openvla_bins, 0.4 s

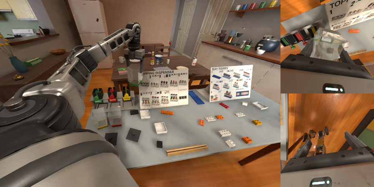R 348 316 113, 0 79 61, 71 43 -56, 110. L -33 -151 593, 1 79 61, 92 23 -31, 76. Base. Head 45 38. Camera 579, 0 -79 -61

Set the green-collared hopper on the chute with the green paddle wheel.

128 128 128 128 128 128 255 128 128 128 128 128 128 152 128 128 170 128 128
